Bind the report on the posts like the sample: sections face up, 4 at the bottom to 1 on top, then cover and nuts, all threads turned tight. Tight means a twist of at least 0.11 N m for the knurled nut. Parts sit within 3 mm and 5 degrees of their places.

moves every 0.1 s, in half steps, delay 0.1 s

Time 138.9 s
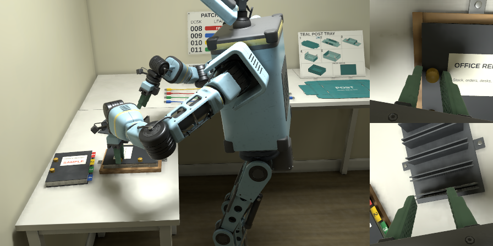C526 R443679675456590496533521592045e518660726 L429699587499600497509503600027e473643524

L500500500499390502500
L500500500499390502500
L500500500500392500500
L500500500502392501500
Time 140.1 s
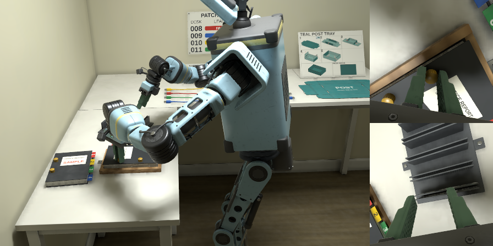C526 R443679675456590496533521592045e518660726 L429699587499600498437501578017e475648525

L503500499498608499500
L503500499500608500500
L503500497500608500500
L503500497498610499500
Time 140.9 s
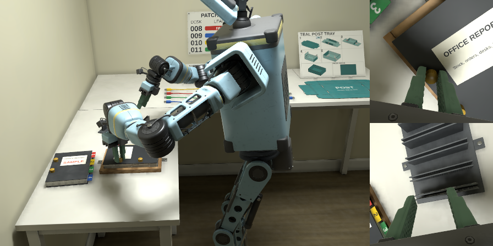C526 R443679675456590496533521592045e518660726 L429699588499600498580502560017e472641524

L502500494498608499500
L500500494498608499500e493480497
L500500494498610499500
L500500494498610499500
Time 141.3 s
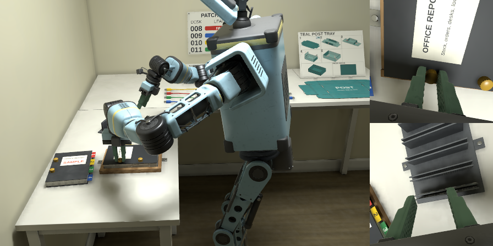C526 R443679675456590496533521592045e518660726 L429699588499600498599501484017e471638523

L500500496498608499500
L500500496498608499500
L498500495498608499500
L498500495500608500500
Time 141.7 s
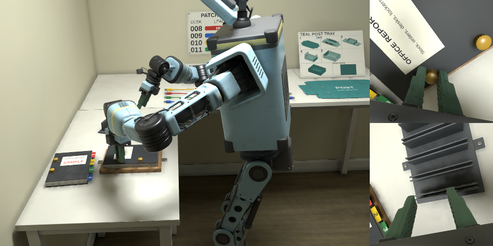C526 R443679675456590496533521592045e518660726 L429699587499600498557499418017e470636523

L497500497500608500500
L497500497499608502500
L497500497499608502500
L498500499500608500500
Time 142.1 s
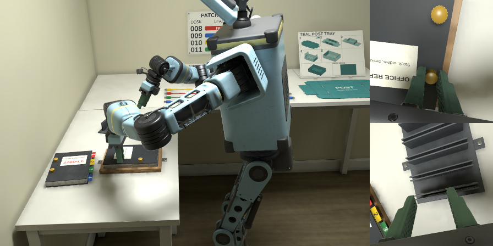C526 R443679675456590496533521592045e518660726 L429699587499600498480498402017e470634523

L498500499500600500500
L498500499500564500500
hold
L498500499499504502500
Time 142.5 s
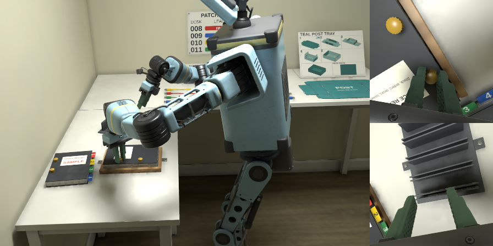C526 R443679675456590496533521592045e518660726 L429699587499600498429498429017e469632523

hold
L497500501500500500500
hold
hold
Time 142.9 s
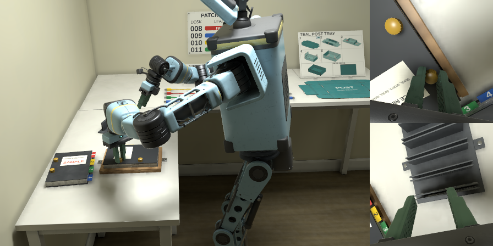C526 R443679675456590496533521592045e518660726 L429699587499600497429498430017e469632523

L500500500500456500510
L500500500500410500500e500500500
L498500499499392502500
L500500500499390502500
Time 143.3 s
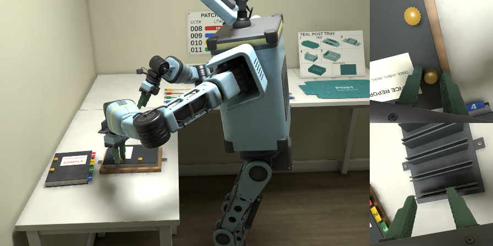C526 R443679675456590496533521592045e518660726 L429699587499600498464497407027e469632523

L502500501500392500500
L500500500500392500500
L500500500500390500500
L500500500500390500500
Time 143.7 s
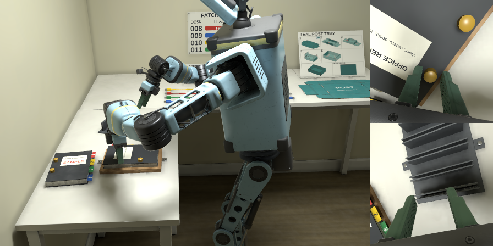C526 R443679675456590496533521592045e518660726 L429699587499600497542498409027e470634523

L500500500502392501500
L500500500499392502500
L500500500499392502500
L500500500500392500500
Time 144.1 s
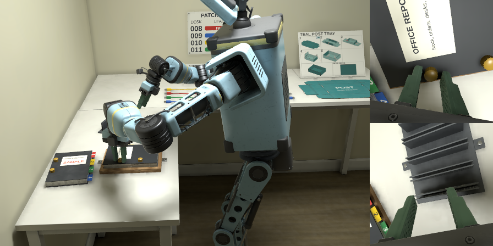C526 R443679675456590496533521592045e518660726 L429699587499600497595500468027e471637523

L500500500500392500500
L500500500500392500500
L500500500500390500500
L498500499499390502500
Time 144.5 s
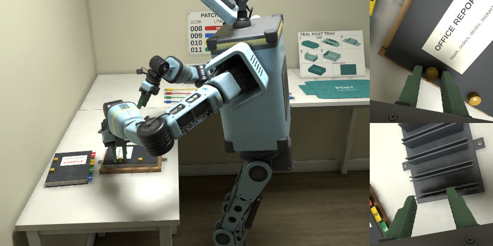C526 R443679675456590496533521592045e518660726 L429699587499600498589502546027e472640523

L500502500499390502500
L500500500500392500500
L500500500500392500500
L500500500500392500500
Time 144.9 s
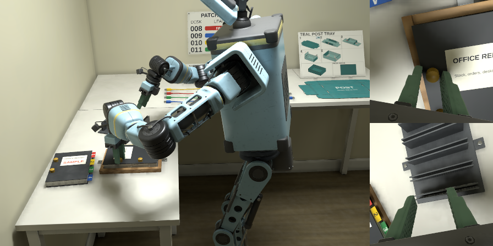C526 R443679675456590496533521592045e518660726 L429699587499600498528503596027e473643524

L500500500499392502500
L500500500499390502500
L500500500500390500500
L500500500500392500500
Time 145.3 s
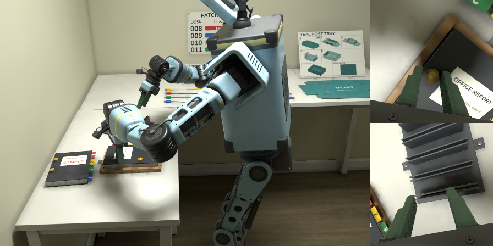C526 R443679675456590496533521592045e518660726 L429699587499600497450502587027e474646525

L500500500500392500500
L501502498500398500472e504512502
L498500499499436502500
L500500500500486500500
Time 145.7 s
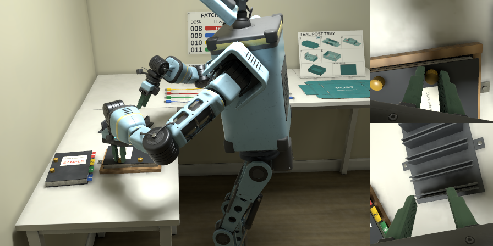C526 R443679675456590496534521592045e518660726 L429699587499600498405500530017e475649526

L500500500500544500500
L500500500500586500500
L500500500500606500500
L502500501500608500500
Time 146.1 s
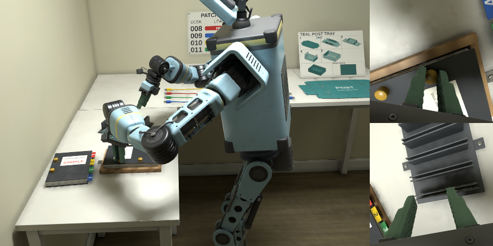C526 R443679675456590496533521592045e518660726 L429699587499600498423501564017e475648525

L503500499500608500500
L503500499500610500500
L503498499498610499500
L503498497498608499500
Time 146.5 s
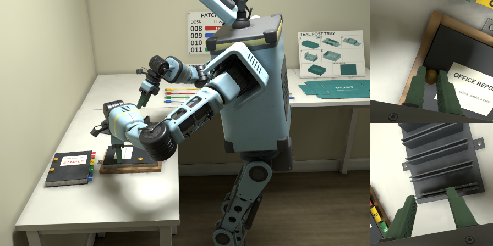C526 R443679675456590496534521592045e518660726 L428699587498600498493502600017e473645524

L503498497499608497500
L503498497499608497500
L504498495498608499500
L502498494498608499500
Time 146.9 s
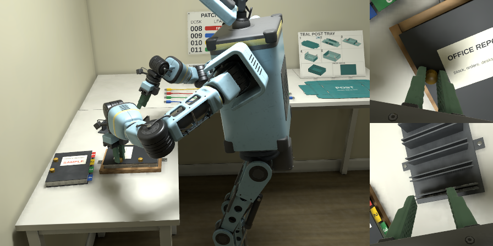C526 R443679675456590496534521592045e518660726 L429699588499600498566502575017e472642524

L502498494498610499500
L502498494498608499500
L500498494498608499500
L500498494498608499500e495480496
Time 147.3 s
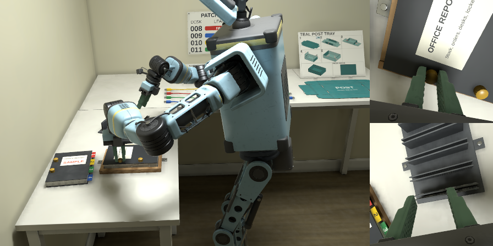C526 R443679675456590496533521592045e518660726 L429699588499600498600501504017e471639523

L499498493498608499500
L499498493498608499500
L498498495500608500500
L498498495499608502500
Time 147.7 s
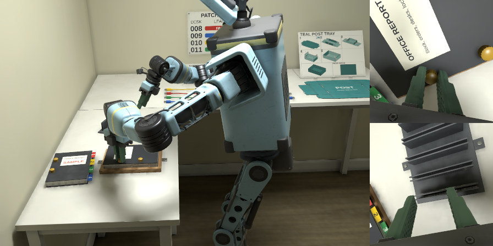C526 R443679675456590496533521592045e518660726 L429699588499600498572499431017e470636523

L498498495499608502500
L497498497499608502500
L497498497500608500500
L496498498500608500500
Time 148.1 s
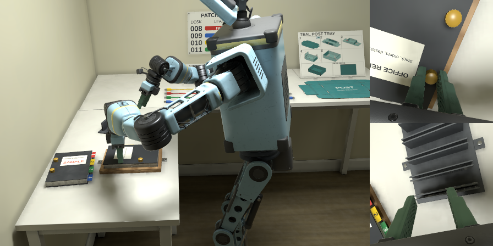C526 R443679675456590496533521592045e518660726 L429699587499600498500498400017e470634523

L496498498499608502500
L496498498499602502500
L496498500500564500500
L497498501500524500500
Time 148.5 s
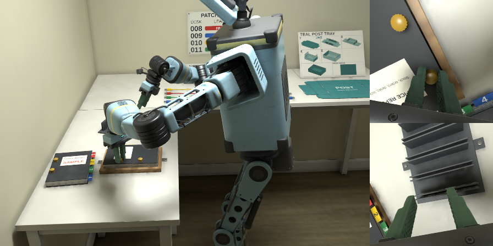C526 R443679675456590496533521592045e518660726 L429699587499600498432498427017e469632523

hold
hold
L500498500499454502510
L500498500499410502500e500500500
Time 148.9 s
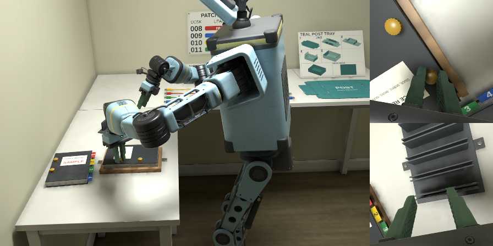C526 R443679675456590496533521592045e518660726 L429699587499600498431498427017e469632523

L500498500500392500500
L500502500500392500500
L500502500500390500500
L500500500500392500500
